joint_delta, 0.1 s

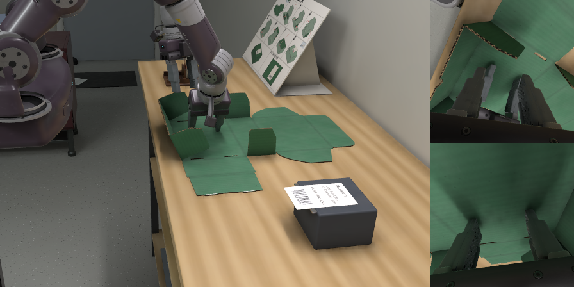R joints -13 41 25 84 54 37 -125, 474 16 20, -1 50 -87, -100 -3 0, 59. L joints -12 23 11 114 23 26 -75, 432 74 111, 11 -20 -97, 91 40 3, 45. Torso joints 714. Base. Camera 245 -1215 571, 19 88 -43, 98 -19 3

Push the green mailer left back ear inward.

R499509499494497498503501 L506560464436409527754497 B500500500
